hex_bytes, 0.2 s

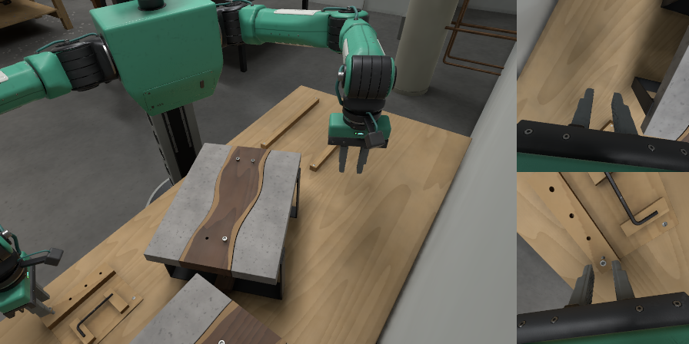R -502 654 296, -1 100 1, 47 1 -88, 26. L 174 478 504, 1 100 0, -98 1 17, 26. Base. Camera 1471, -4 69 72, 100 5 0

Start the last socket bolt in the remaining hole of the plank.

7FE8028447E97F67E3C42800800800800800800C3E800800800
